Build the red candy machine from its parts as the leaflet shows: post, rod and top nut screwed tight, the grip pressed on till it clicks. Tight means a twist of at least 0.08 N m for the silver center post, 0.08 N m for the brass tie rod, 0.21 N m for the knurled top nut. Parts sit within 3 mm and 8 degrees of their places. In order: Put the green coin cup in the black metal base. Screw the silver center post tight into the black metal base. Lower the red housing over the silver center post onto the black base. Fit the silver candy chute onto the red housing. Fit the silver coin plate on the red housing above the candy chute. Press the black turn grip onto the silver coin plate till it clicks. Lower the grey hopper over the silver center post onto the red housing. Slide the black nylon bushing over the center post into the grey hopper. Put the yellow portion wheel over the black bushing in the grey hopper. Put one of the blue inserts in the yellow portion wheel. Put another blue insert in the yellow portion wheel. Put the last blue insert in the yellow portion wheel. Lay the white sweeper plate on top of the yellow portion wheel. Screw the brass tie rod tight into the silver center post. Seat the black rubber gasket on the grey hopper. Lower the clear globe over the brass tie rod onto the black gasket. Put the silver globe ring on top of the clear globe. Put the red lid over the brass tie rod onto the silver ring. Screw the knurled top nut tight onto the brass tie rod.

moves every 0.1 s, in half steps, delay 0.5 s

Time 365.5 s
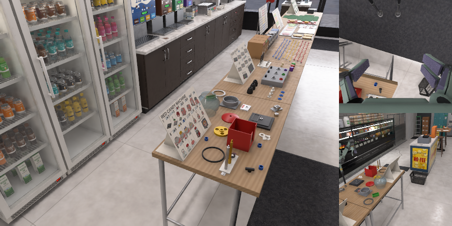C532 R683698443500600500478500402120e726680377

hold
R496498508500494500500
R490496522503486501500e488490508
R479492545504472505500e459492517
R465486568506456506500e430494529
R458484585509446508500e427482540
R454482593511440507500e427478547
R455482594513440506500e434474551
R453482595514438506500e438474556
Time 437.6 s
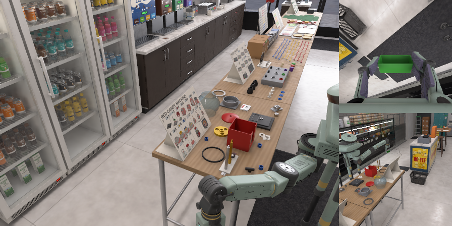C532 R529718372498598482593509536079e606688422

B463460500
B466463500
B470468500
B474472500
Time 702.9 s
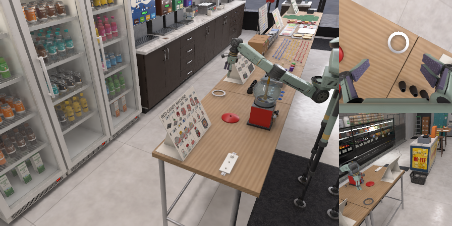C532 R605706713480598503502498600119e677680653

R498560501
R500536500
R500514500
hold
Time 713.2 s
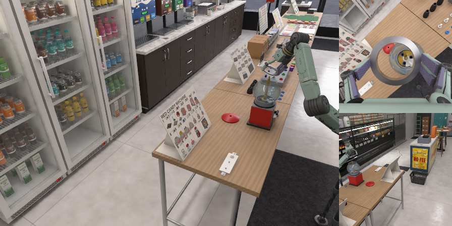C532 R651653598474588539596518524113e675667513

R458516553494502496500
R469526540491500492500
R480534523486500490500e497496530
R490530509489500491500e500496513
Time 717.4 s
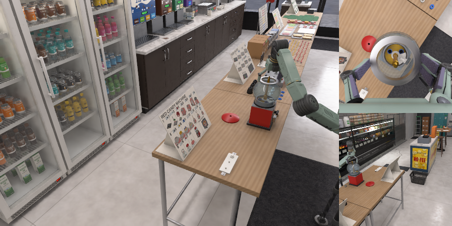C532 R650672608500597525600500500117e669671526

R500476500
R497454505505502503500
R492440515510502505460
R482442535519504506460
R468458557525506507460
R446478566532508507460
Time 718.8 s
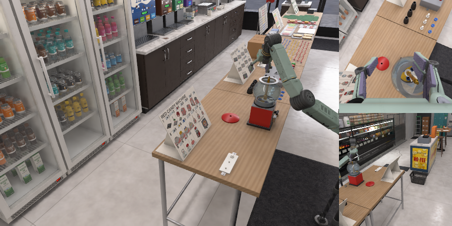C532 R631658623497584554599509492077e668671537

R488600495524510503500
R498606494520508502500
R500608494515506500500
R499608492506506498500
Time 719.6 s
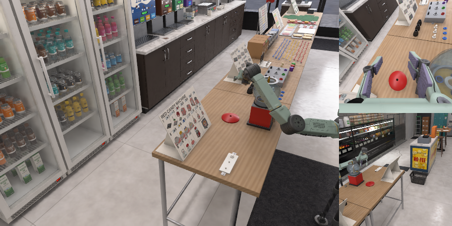C532 R610686622501557582597519485065e657707520

R500612494489504493500
R501600496492504494500e506550498
R499586496492502496500e506546500
R499562498495502497500
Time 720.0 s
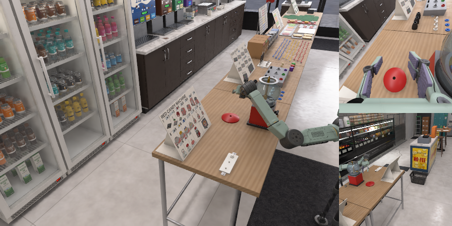C532 R610709621506559580597515482065e658722516

R500536500
R500516500
hold
hold
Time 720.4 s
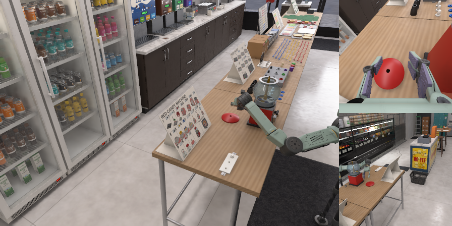C532 R610728620510563577597510479065e659733515

R500500500
hold
hold
R500510500
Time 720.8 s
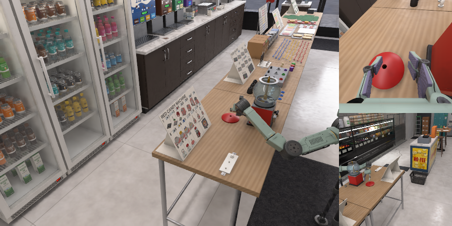C532 R610735620511564576597509478065e660735515

R500522500
R499534498
R499538498
R500532500
R500520500
hold
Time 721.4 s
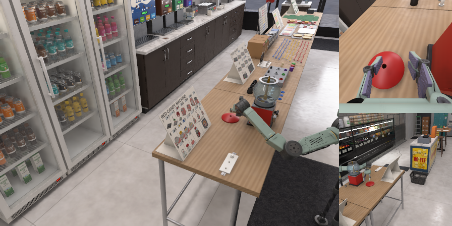C532 R610738620511564576597509478065e660737514

hold
hold
R500500500500500500478
hold
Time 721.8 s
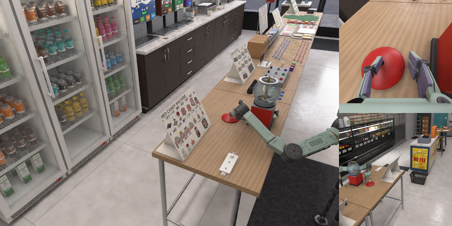C532 R610744620511564576597509478065e661740514

hold
hold
hold
hold
hold
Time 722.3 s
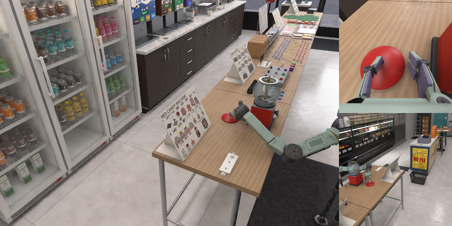C532 R610744620511564576597509478061e661741514

hold
hold
hold
R500494500
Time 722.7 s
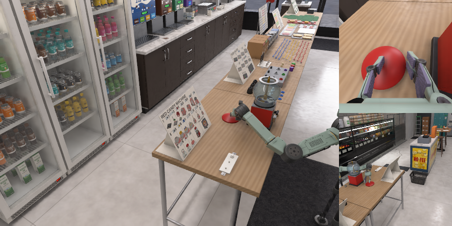C532 R610744619511564576597509478055e661740514

R502482499
R500456500
R500432500500498500500
R500412500
R501400502498494501500
R500394506494488500500
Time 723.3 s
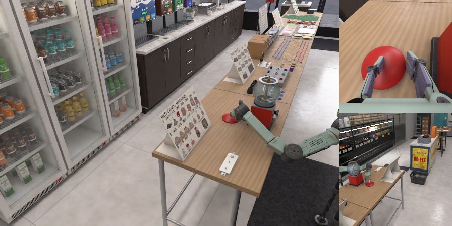C532 R610742619511564576597509478055e661740514

R499394511491480499500
R500392521491474499500
R500396527489472499500
R502398531489470499500
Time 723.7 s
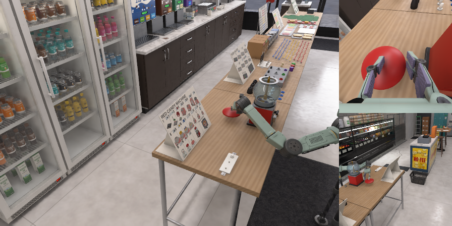C532 R610726620510565575598508480055e658729515

R502396533492468501500
R500394534494468500500
R500398532494468502500
R500400532494468502500
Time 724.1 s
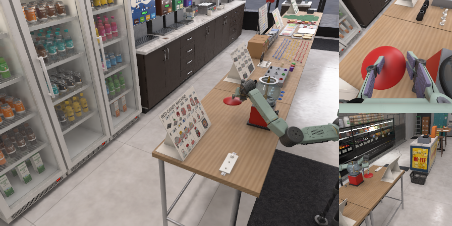C532 R610701624497571570600505499055e657710520

R502396533495466504500
R504398530497468505500e531428570
R509400527499466504500e529448577
R525422513501466504500e520468548
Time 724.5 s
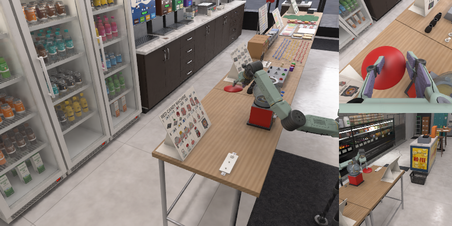C532 R610682630484575564598505519055e660689529

R547444495502466506500e510480511
R569468472502466508500e498498469
R585486456502468508500e497500446
R593498449504470505500e501496439
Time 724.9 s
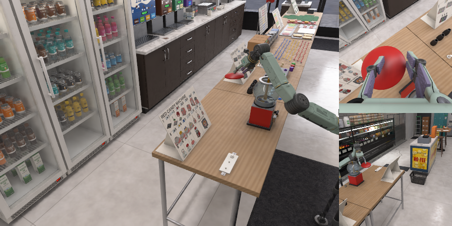C532 R611659637466576556589507544055e666674544

R595500448506470504500e509488443
R593500449506470506500e514484451
R595500448506470506500
R588504453506474506500
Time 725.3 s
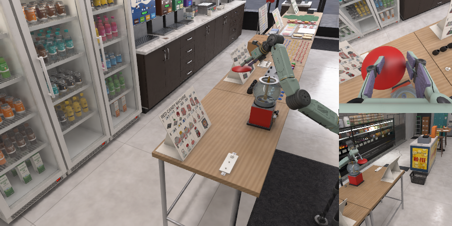C532 R627653631449572547575511565055e667672540

R573506460506478506500
R548508472503484503500
R527508485500492500500
R513506494500498500500
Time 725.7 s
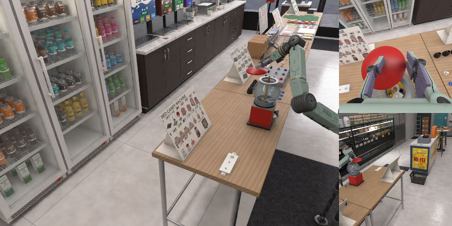C532 R646653620436567538559510580055e670669529

hold
hold
hold
hold
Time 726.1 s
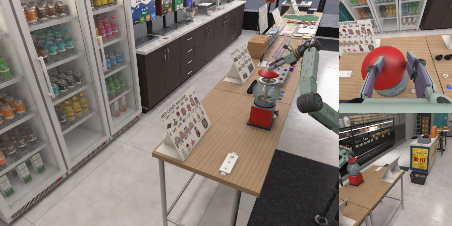C532 R655654616431564534550509586055e673666525

hold
hold
R499508498
R501518497497500499500
R501528497
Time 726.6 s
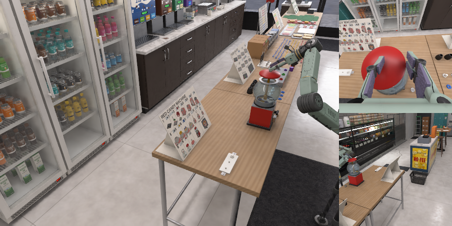C532 R656654615431564534550509586055e673666524

R499530498
R499524498e489516497
R499512498
R502504499
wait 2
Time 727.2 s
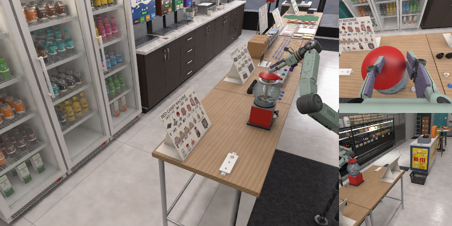C532 R656659615431565533550509586055e671668523

hold
hold
R500500500500500500510
R500500500500500500509
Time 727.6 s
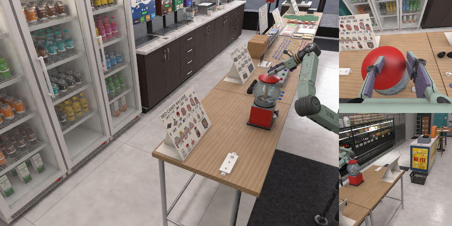C532 R656661615431565533550509586055e670670523

hold
hold
hold
hold
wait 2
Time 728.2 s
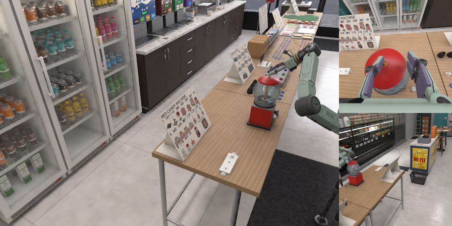C532 R656661615431565533550509586064e670670523

R503492501498502501500
R506486506494504502481
R518482515484514503500
R531486524473526507500
R542490533463538510500
R548498539458544512500e512476549
R551502542453548511500e505486561
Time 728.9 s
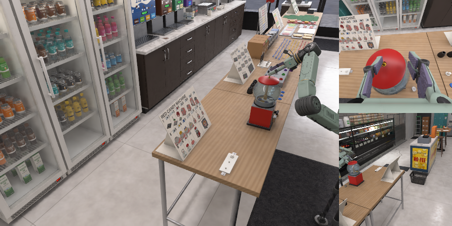C532 R657659616432565533552512584061e671669524

R548506539455548510500e500496565
R541518531456550512500e497504549
R534532521458550512500e495508531
R522548510459550509500e487518513
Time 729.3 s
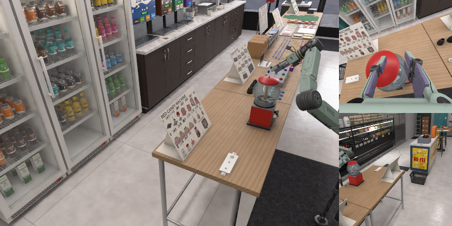C532 R664658622436569533569533564045e673664531

R516560503459552509500e480526504
R512566498461554510500e477532499
R511568496459556511500e477536499
R510566497461554508500
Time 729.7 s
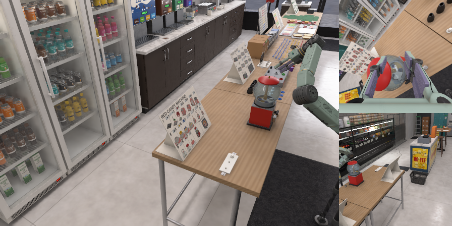C532 R674663628442575531581556517045e673664542

R510564497463554508500e486524488
R511566496465556507500e491514478
R511566496465556507500e488520483
R511566496466558507500
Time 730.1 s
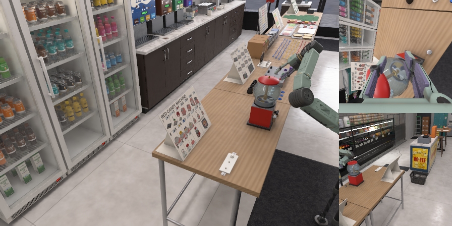C532 R676676628448580530574560468045e668670542

R510566499466558507500
R510566497469560508500e486526490
R511566496471560507500e492516482
R511566496470562505500e489524487
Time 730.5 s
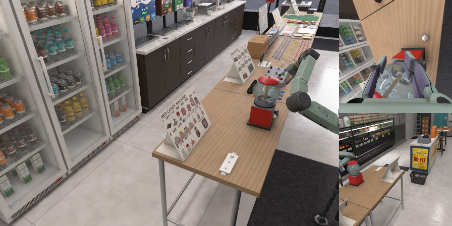C532 R678689628454584528553551432045e666674539

R511566496470562505500
R512566498473562507500
R512566498475562506500e492520488
R511566496476562504500e494516483
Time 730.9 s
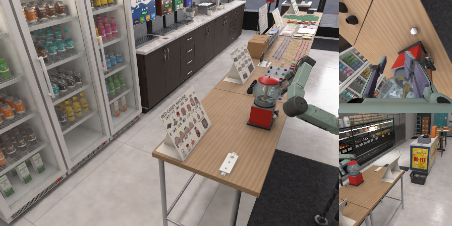C532 R681703627461588527515535407045e663680537

R509562495478560505500
R510564497482554504500
R508560498486544502500
R504546499490526501500
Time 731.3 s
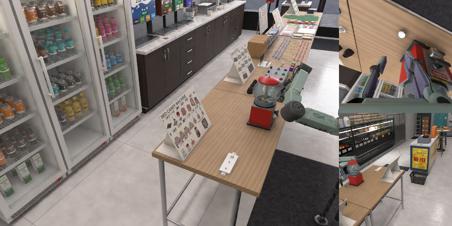C532 R683717627468592524470515406045e660687536

R502528499496512501500
hold
R500504500
hold
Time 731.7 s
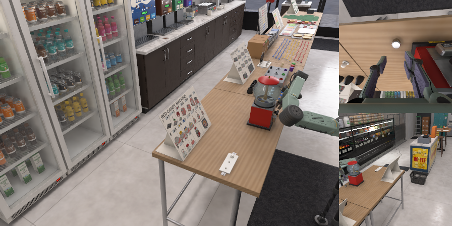C532 R685731626476594523434501425045e658694535

hold
hold
R500506500
R499516498
